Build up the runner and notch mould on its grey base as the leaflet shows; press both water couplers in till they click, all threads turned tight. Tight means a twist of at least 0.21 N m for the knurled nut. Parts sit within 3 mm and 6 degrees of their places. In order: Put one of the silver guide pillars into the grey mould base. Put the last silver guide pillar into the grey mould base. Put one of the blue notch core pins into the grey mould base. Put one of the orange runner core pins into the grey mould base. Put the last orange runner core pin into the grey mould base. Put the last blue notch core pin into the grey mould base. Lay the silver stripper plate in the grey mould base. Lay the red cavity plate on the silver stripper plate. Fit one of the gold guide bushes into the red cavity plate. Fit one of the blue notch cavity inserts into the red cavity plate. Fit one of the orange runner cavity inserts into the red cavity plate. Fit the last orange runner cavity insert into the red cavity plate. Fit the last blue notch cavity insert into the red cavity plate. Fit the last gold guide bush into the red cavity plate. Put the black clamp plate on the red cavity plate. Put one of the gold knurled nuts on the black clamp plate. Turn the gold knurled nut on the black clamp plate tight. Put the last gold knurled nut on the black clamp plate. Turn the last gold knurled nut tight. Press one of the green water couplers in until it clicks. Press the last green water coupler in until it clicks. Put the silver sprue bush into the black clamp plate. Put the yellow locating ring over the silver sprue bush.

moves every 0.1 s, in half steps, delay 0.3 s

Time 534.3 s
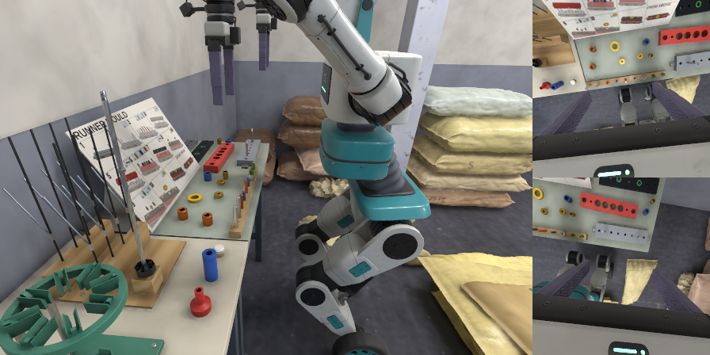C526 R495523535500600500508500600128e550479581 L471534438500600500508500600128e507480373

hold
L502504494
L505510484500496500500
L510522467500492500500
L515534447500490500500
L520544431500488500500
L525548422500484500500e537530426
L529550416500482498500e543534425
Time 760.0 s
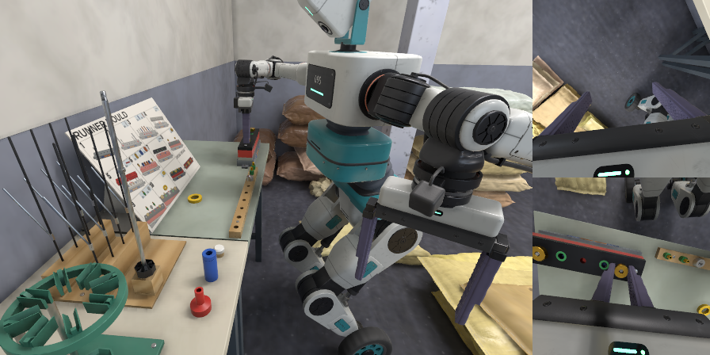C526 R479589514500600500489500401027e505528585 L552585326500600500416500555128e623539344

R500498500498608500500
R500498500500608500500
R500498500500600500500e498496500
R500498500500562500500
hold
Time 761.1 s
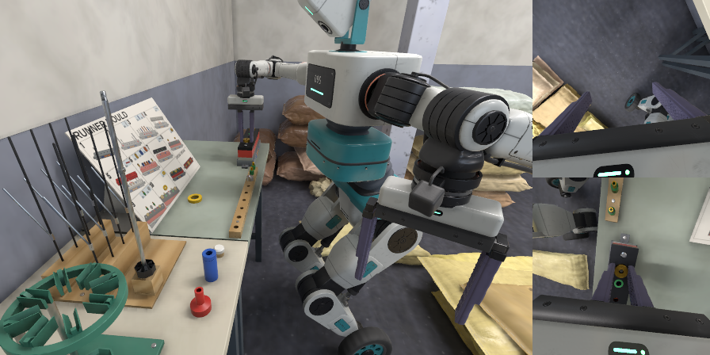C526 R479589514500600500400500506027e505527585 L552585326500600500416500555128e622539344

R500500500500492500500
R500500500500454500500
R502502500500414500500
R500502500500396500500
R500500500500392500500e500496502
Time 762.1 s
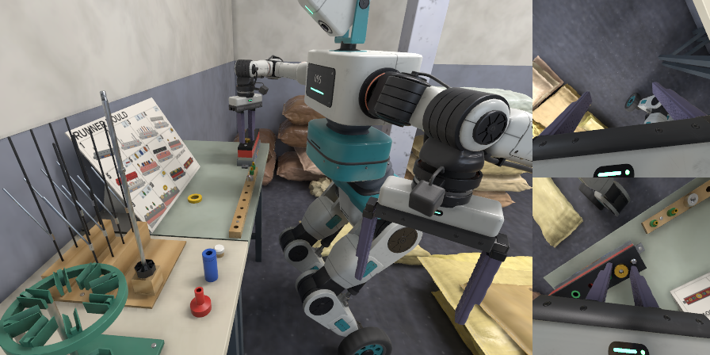C526 R479589514500600500438500421038e505527585 L552585326500600500416500555128e622539344

R500500500500392500500e500496502
R500500500500392500500
R500498500500392500500
R500500500500392500500
R500500500498392500500
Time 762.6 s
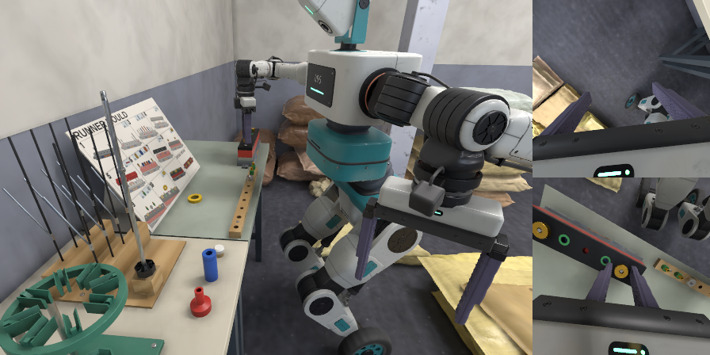C526 R479589514500600500537500407038e505527585 L552585326500600500416500555128e622539344

R500500500498392500500
R500500500500394500500e500496502
R500500500500394500500
R500500500500392500500
R500500500500392500500
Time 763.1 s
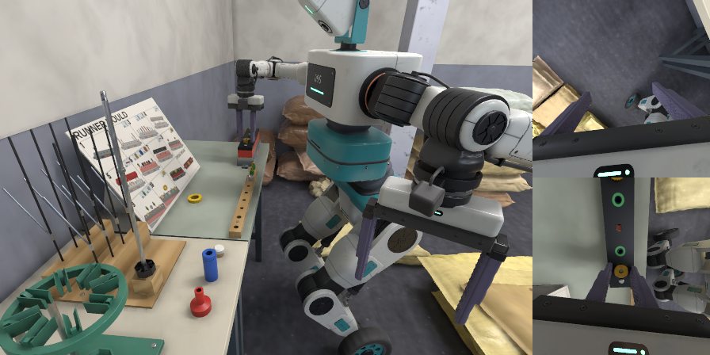C526 R479589514500600499599500484038e505528585 L552585326500600500416500555128e622539344

R500500500500392502500
R500500500500392500500
R500500500500392500500e498496500
R500500500500392500500
R500500500500392500500
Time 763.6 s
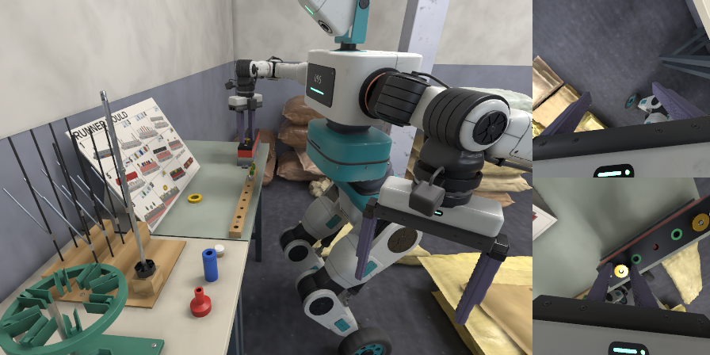C526 R479589514500600499564501577038e505528585 L552585326500600500416500555128e622539344

R500500500500392500500
R500500500500392502500
R500500500500392502500
R500500500502400500500e496496499
R500500500502438500500
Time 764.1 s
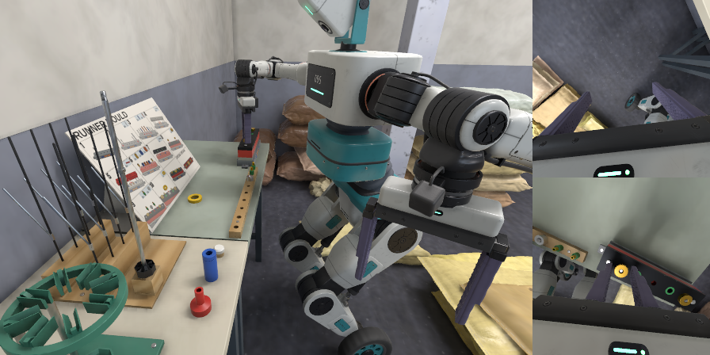C526 R479589514500600499466501594038e505528585 L552585326500600500416500555128e622539344

hold
R500500500
hold
R500500500500500500462
hold
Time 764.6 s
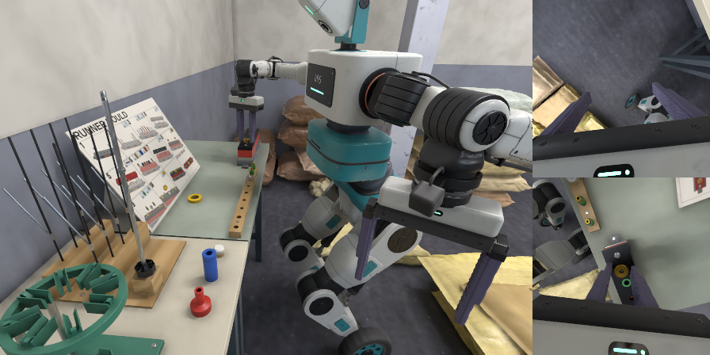C526 R479589514500600500414500551038e505528585 L552585326500600500416500555128e622539344

hold
hold
R500500500
hold
R500500500500508500500
R500500500500546500500
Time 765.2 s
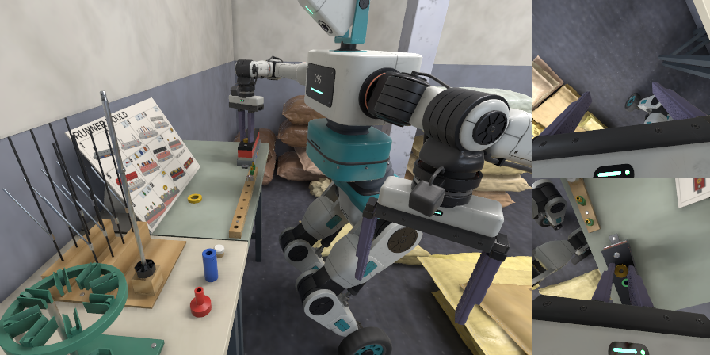C526 R479589514500600500414500551027e505528585 L552585326500600500416500555128e622539344

R500500500500586500500
R500500500500604500500
R500500500500608500500
R500500500498608500500e500494500
R500500500498608500500
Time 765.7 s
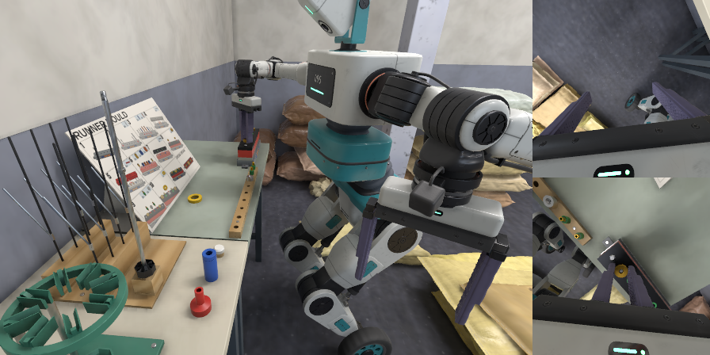C526 R479589514500600500445500583027e505528585 L552585326500600500416500555128e622539344

R500500500500608500500
R500500500500608500500
R500500500498608500500
R500500500500608500500
R500500500500608500500e500494502
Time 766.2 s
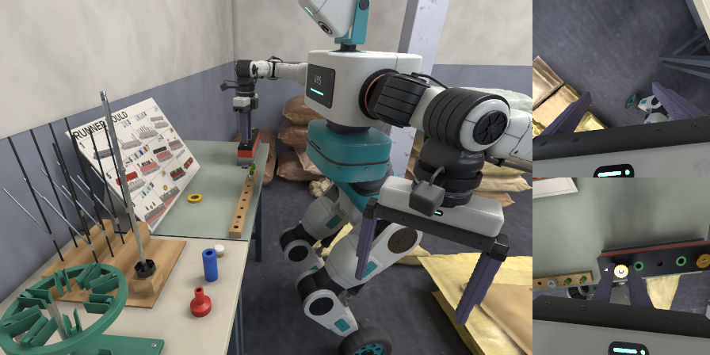C526 R479589514500600500543500590027e505528585 L552585326500600500416500555128e622539344

R500500500500608500500
R500500500500608500500
R500500500500608500500
R500498500500608500500
R500498500500606500500
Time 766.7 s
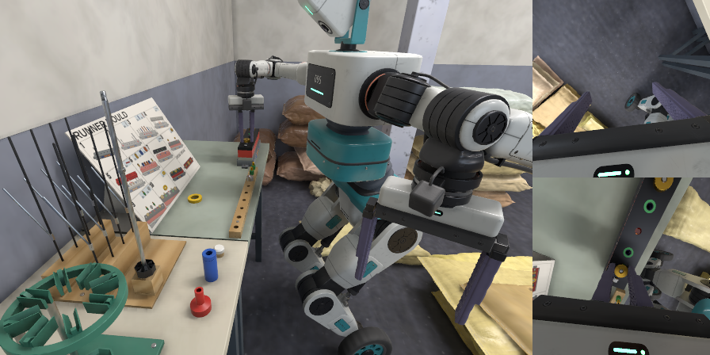C526 R479589514500600500600500508027e505527585 L552585326500600500416500555128e622539344

R500498500500606500500e502496502
R500498500500608500500
R500498500500608500500
R500498500500608500500
R500498500500608500500
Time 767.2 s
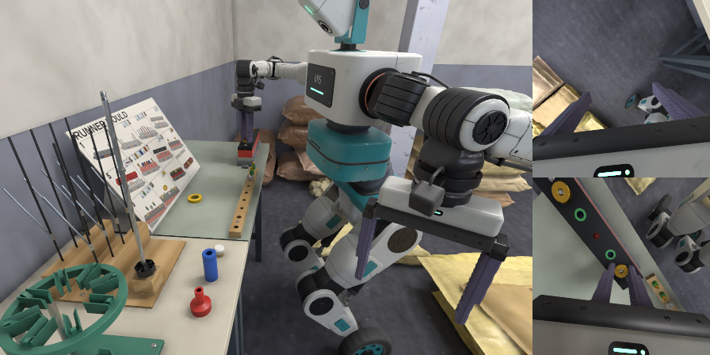C526 R479589514500600500559500419027e505528585 L552585326500600500416500555128e622539344

R500498500500608500500e500494502
R500498500500608500500
R500498500500608500500
R500498500500608500500
R500498500500608500500
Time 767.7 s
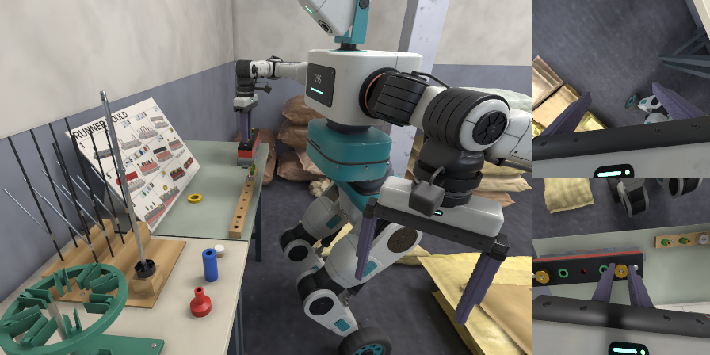C526 R479589514500600500460500408027e505527585 L552585326500600500416500555128e622539344

R500498500500608500500
R500498500500600500500e500494502
R500498500500562500500
hold
hold
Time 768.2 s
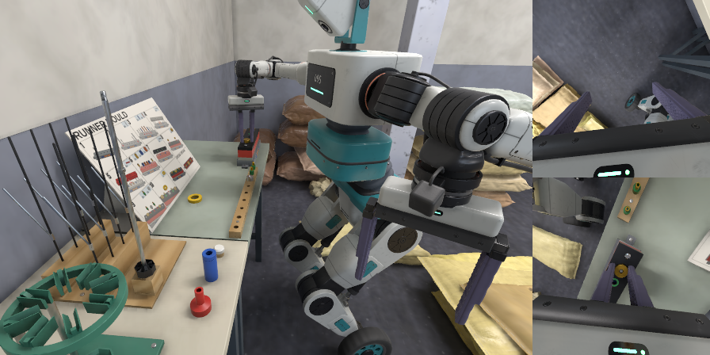C526 R479590514500600500401500487027e505528585 L552585326500600500416500555128e622539344

R500498500500500500500
hold
R500498500500500500511
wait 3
R500500500500492500500
R500500500500454500500
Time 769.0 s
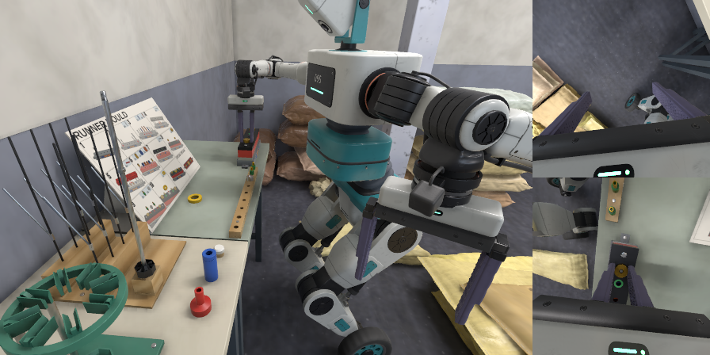C526 R479589514500600500400500505035e505527585 L552585326500600500416500555128e622539344

R500500500500414500500
R500500500500396500500
R500500500500392500500
R500500500500392500500
R500500500500392500500e500496502
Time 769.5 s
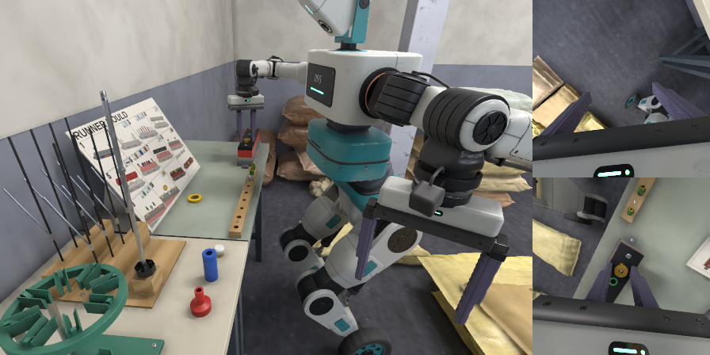C526 R479589514500600500408500461038e505527585 L552585326500600500416500555128e622539344

R500500500500392500500
R500500500500392500500
R500500500500394500500
R500500500500394500500
R500500500500392500500
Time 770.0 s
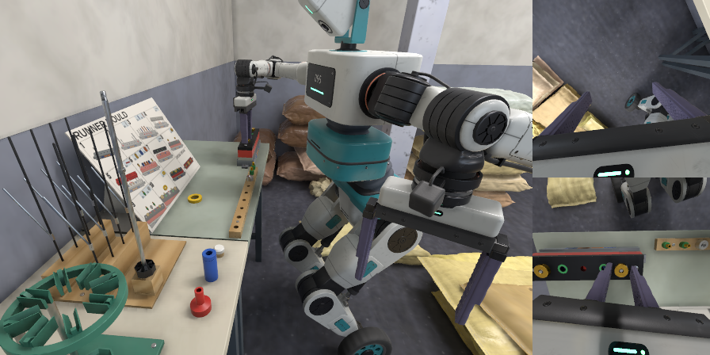C526 R479589514500600500487500401038e505527585 L552585326500600500416500555128e622539344

R500500500498392500500e502496502
R500500500498392500500
R500500500500392502500
R502500500500392500500
R500500500500392500500
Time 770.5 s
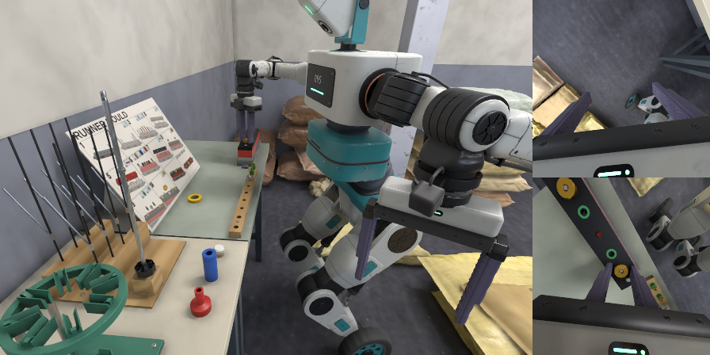C526 R479589514500600500578500438038e505528585 L552585326500600500416500555128e622539344

R498500500500392500500e498496500
R500500500500394500500
R500500500500394500500
R500500500500392500500
R500500500500392500500
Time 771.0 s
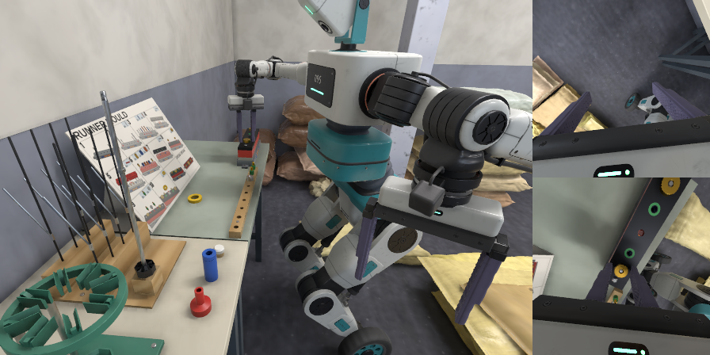C526 R479589514500600500593500536038e505528585 L552585326500600500416500555128e622539344

R500500500500392500500
R500500500500392500500e500496502
R500500500500392500500
R500500500500392502500
R500500500500392500500
